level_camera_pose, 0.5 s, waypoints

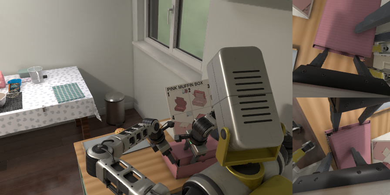R 198 722 786, -11 95 30, -32 -32 89, 60. L 106 746 810, 41 90 16, 38 -1 -93, 80. Base. Camera 1711, 0 48 88, 100 0 0
R549680446489595530468468589060 L527687453541590516538499407080 B500500500

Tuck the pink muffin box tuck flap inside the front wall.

R549682447489595531467467589060 L526691452539591516538500407081
